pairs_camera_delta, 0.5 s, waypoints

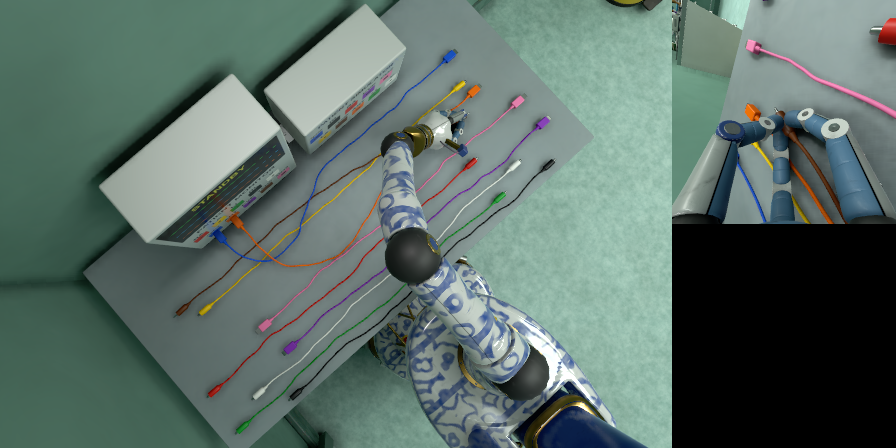R 308 -263 1279, 69 -39 62, -51 35 79, 6, tips 0 -9 145, 12 2 146, -12 3 146. Base. Camera 1274, 0 -8 -100

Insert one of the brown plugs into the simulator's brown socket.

position x=+0 y=-1 z=-15 rotation rx=+0.0 ry=+0.1 rz=+0.0 grip=-6 thumb thumb_x=+0 thumb_y=+5 thumb_z=-3 index index_x=-12 index_y=-2 index_z=-5 middle middle_x=+13 middle_y=-3 middle_z=-6 | base forward=+0 left=+1 turn_left=+0.0
